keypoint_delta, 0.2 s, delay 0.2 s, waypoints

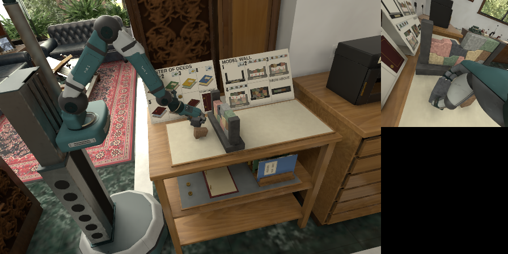R -40 671 974, 12 91 39, 96 0 -29, 46, tips 15 13 124, 24 74 125, 6 74 125. Base. Camera 733, -6 59 81, 99 11 0

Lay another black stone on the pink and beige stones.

R498513500514500497486500505t501515498i499493499m500492498 B500500500
